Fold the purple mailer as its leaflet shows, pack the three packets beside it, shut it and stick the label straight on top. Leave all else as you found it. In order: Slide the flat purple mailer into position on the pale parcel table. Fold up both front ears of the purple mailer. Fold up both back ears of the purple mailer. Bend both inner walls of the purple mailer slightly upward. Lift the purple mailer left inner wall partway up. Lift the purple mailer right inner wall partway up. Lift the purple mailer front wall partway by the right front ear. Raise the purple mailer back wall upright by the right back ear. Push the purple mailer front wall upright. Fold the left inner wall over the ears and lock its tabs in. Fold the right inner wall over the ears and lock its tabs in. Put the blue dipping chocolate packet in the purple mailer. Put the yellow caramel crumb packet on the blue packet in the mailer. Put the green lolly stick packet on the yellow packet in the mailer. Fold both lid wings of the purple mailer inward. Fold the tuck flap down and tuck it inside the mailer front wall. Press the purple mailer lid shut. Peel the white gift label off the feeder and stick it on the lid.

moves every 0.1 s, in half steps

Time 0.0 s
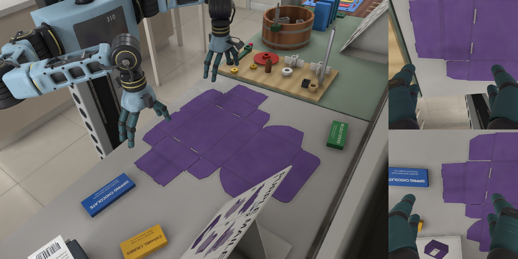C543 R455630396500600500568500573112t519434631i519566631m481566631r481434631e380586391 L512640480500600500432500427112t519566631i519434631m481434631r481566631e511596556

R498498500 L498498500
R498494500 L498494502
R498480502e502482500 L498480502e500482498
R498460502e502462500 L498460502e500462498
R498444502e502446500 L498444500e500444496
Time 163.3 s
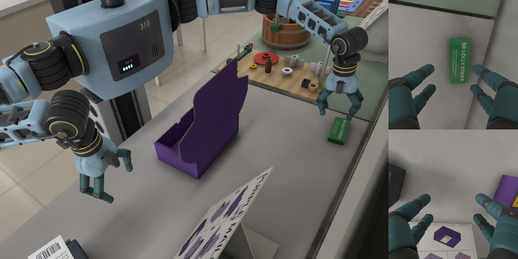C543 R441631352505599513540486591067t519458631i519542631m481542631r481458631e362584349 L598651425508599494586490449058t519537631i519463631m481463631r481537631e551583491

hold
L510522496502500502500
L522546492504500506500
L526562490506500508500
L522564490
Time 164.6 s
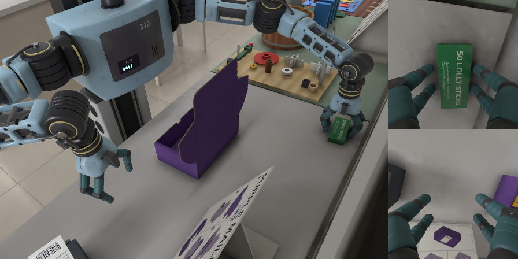C543 R441631352505599513540486591067t519458631i519542631m481542631r481458631e362584349 L603668422504600497586496449058t519537631i519463631m481463631r481537631e550593478

hold
Lt500494500i500506500m500506500r500494500
L502500500t500488500i500512500m500512500r500488500
Lt500488500m500512500r500488500
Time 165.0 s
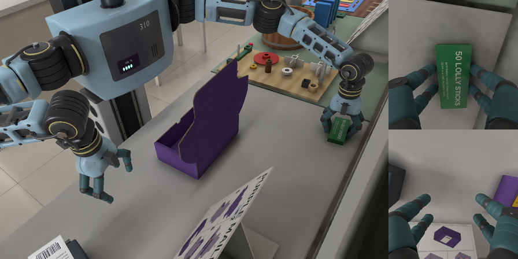C543 R441631352505599513540486591067t519458631i519542631m481542631r481458631e362584349 L603668422503600497586496449045t519529631i519468631m481469631r481530631e550593477

Lt500497500i500505500m500504500r500496500
Lt500497499i500509498m500508498r500492498
Lt500493498i500515497m500514497r500487497
Li500514497r500488497
hold
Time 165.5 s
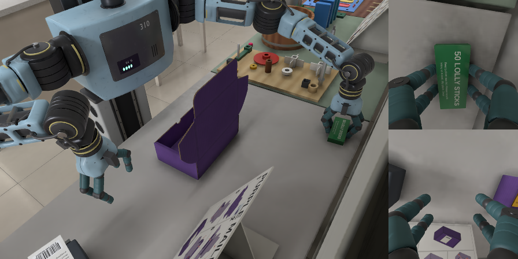C543 R441631352505599513540486591067t519458631i519542631m481542631r481458631e362584349 L603668422503600497586496449042t519528631i519470631m481470631r481529631e549593477

L496488504
L492466506
L486436508498500498500
L478406512496500496500
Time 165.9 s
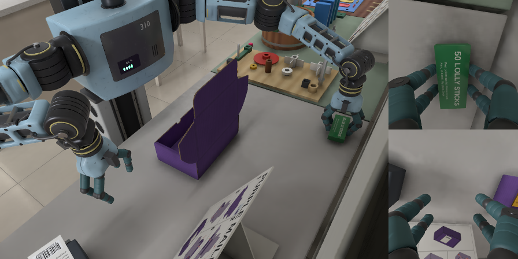C543 R442631352505599513540486591067t519458631i519542631m481542631r481458631e362584349 L603666422504600497586495449042t519528631i519470631m481470631r481529631e550590480

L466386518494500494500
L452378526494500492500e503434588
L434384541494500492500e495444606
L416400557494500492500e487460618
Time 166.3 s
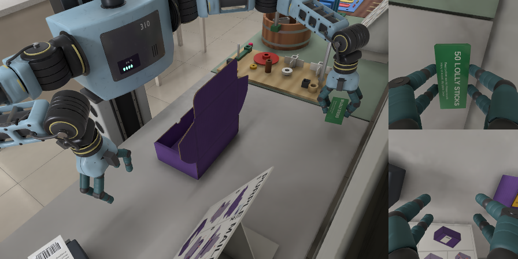C543 R441631352505599513540486591067t519458631i519542631m481542631r481458631e362584349 L596647426509599494586489449042t519528631i519470631m481470631r481529631e551581494

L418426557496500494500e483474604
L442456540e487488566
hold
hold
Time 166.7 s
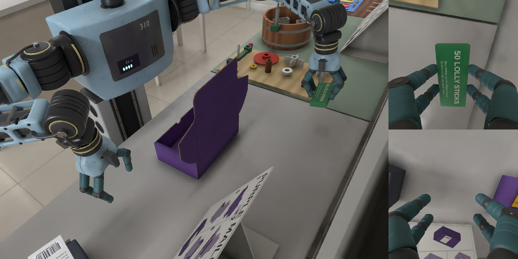C543 R441631352505599513540486591067t519458631i519542631m481542631r481458631e362584349 L586638433512599492585485450042t519528631i519470631m481470631r481529631e549578507

Lt500492498i500513497m500513497r500487497
Lt500493499i500509498m500509498r500491498
Lt500503502i500494503m500493503r500507503
L498502502t500513502i500483503m500483503r500517503
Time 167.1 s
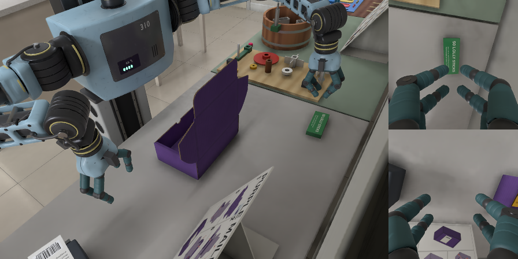C543 R441631352505599513540486591067t519458631i519542631m481542631r481458631e362584349 L586637433511599492585486450018t519519629i519485628m481485629r481515629e549578507

L502518500502500504500t500521502i500476503m500476503r500524503
L504538498504500506500
L508554496506500508500m500489500
L508562494506500510500
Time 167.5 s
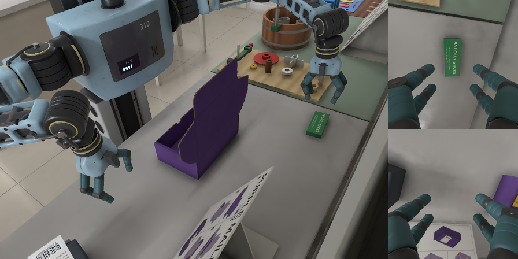C543 R441631352505599513540486591067t519458631i519542631m481542631r481458631e362584349 L587642433509599494586490449060t519539631i519463631m481463632r481537632e550579505

L510566494506500510500
L508568494506500508500
L508568496506500508500
L506566496506500508500
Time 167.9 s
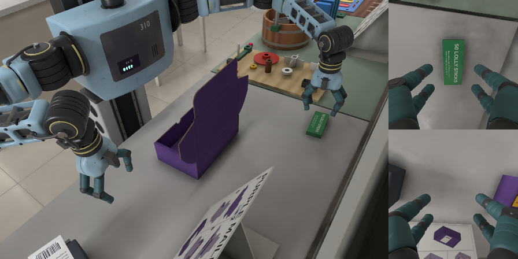C543 R441631352505599513540486591067t519458631i519542631m481542631r481458631e362584349 L588653431503600498586496449062t519539631i519461631m481461631r481539632e551582499

L504560498
L502556500504500504500
L498550500
L498546502
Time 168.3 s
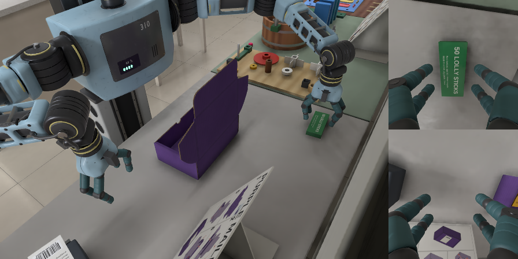C543 R441631352505599513540486591067t519458631i519542631m481542631r481458631e362584349 L589661431500600500586500449062t519539631i519461631m481461631r481539632e551586495

L498542502
L498536502
hold
hold
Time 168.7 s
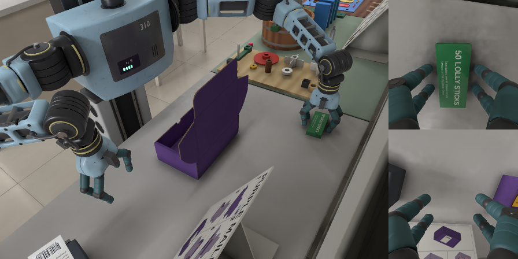C543 R441631352505599513540486591067t519458631i519542631m481542631r481458631e362584349 L589668431500600500586500449062t519539631i519461631m481461631r481539632e551589493

hold
Lt500498500i500502500m500502500r500498500
Lt500488500i500512500m500512500r500488500
hold
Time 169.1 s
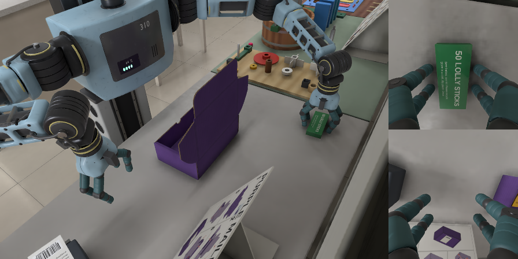C543 R441631352505599513540486591067t519458631i519542631m481542631r481458631e362584349 L589669431500600500586500449056t519536631i519464631m481463631r481537632e551589493

Lt500488500i500512500m500512500r500488500
L500502502t500497499i500504499m500504499r500495499
Lt500494498i500510497m500509497r500491497
Lt500490497i500517496m500516496r500485496
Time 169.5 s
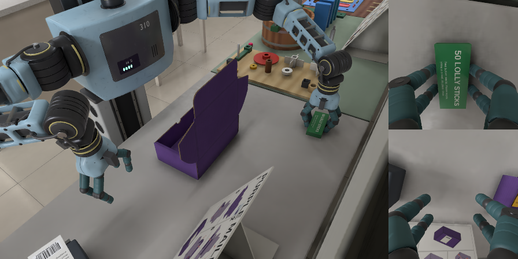C543 R441631352505599513540486591067t519458631i519542631m481542631r481458631e362584349 L589669431500600500586500449043t519529631i519470631m481470631r481529631e551589493

Li500517495m500516496
Li500517496
Lt500490498i500516496
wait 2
L496482504
L492460506
L486434508498500498500
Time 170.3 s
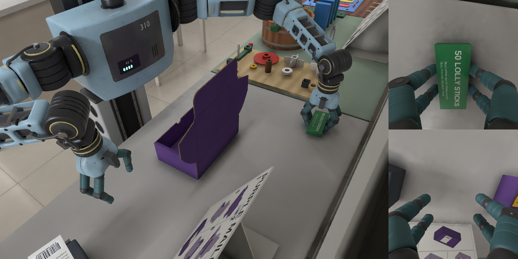C543 R441631352505599513540486591067t519458631i519542631m481542631r481458631e362584349 L589668431500600500586500449042t519528631i519471631m481471631r481529631e551588494

L480416512496500496500
L472398514494500494500e494456548
L464384516494500492500
L456378522494500492500
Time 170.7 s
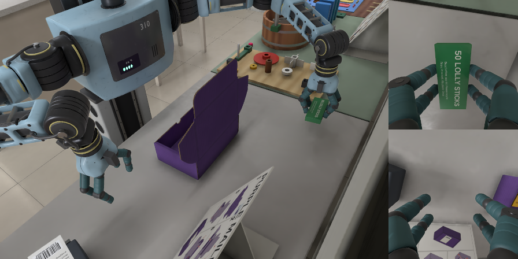C543 R441631352505599513540486591067t519458631i519542631m481542631r481458631e362584349 L586655433503600498586497449042t519528631i519471631m481471631r481529631e550582502

L452386528494500492500
L462418524
hold
L490482506
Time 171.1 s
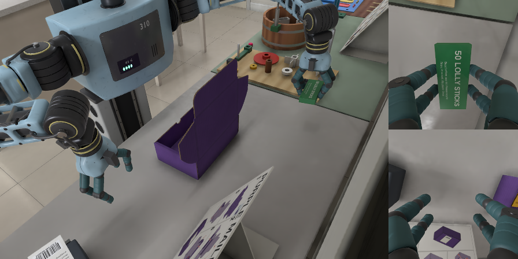C543 R441631352505599513540486591067t519458631i519542631m481542631r481458631e362584349 L579638436507600495586491449042t519528631i519471631m481471631r481529631e548578511

hold
hold
hold
B497499501
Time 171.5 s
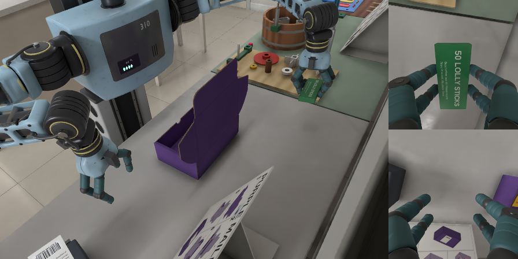C543 R442631352505599513540486591067t519458631i519542631m481542631r481458631e362584349 L579637436507600495586492449042t519528631i519471631m481471631r481529631e548578511

B487497506
B473493512
L492494506 B459489517
B449486521
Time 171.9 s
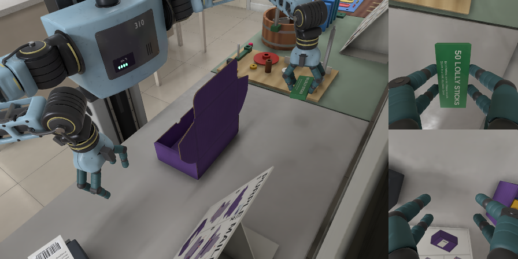C543 R437631357505599513537486592067t519458631i519542631m481542631r481458631e356584352 L572638445506600495587492452042t519528631i519471631m481471631r481529631e537578520

B442484525
B440483526
B441483525
B447485523
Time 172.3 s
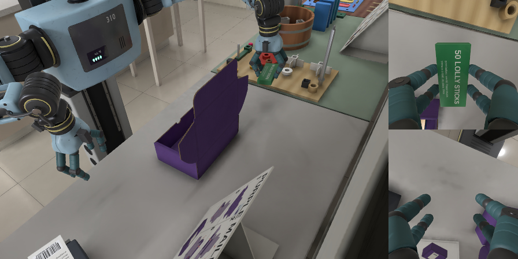C543 R420631370504599513530486594067t519458631i519542631m481542631r481458631e342584358 L549637468507600495590492458042t519528631i519471631m481471631r481529631e511578539

B456488519
B469491514
B483495507
hold
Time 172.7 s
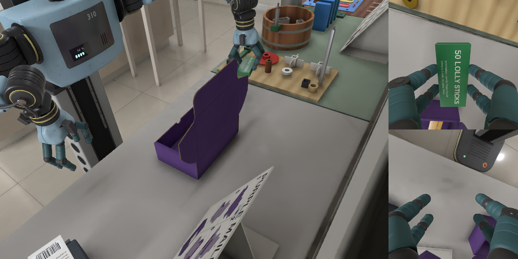C543 R411631377504599513526486595067t519458631i519542631m481542631r481458631e334584361 L534637480508600496592491462042t519528631i519471631m481471631r481529631e494578549

hold
hold
hold
hold
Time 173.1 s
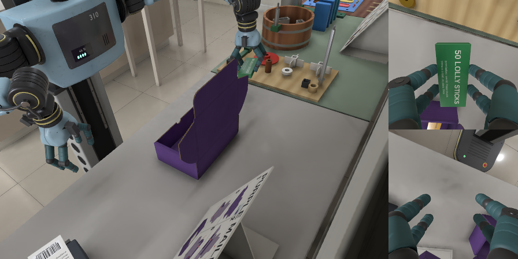C543 R412631376503599514526486595067t519458631i519542631m481542631r481458631e334584361 L536638479507600496592492462042t519528631i519471631m481471631r481529631e495578549

hold
hold
hold
L476500466500504500500
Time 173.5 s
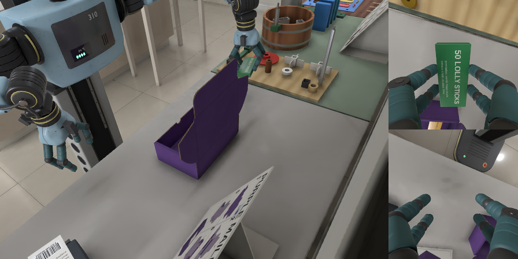C543 R412631376503599514526486595067t519458631i519542631m481542631r481458631e334584361 L536637479507600496592492462042t519528631i519471631m481471631r481529631e494578549

L447500432500508500500
L425502401500510500500
L415502387502512502500
L411504385502512502500
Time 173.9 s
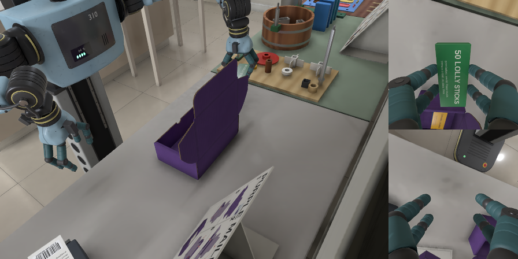C543 R412631376503599514526486595067t519458631i519542631m481542631r481458631e334584361 L528638469507600496591492459042t519528631i519471631m481471631r481529631e497577541

L409508387500512502500e521490406
L409510389500512502500e515486406
L409510391500512502500
L411510391500512502500
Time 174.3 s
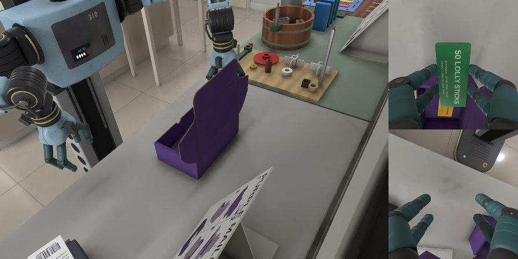C543 R412631376503599514526486595067t519458631i519542631m481542631r481458631e334584361 L514639451506600497588493453042t519528631i519471631m481471631r481529631e500575526

L411512389500512502500
L413514383500512502500
L415518379500512502500
L423518379500512502500
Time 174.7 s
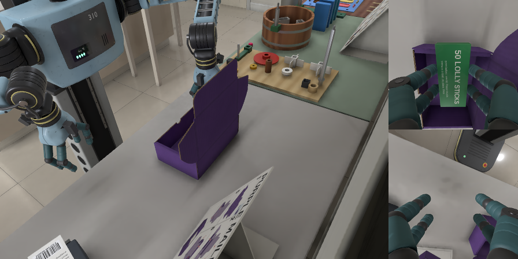C543 R412631376503599514526486595067t519458631i519542631m481542631r481458631e334584361 L499642430505600498584495446042t519528631i519471631m481471631r481529631e500576507

L431518389498512500500
L453512422
L474506458
L490500486498502500500
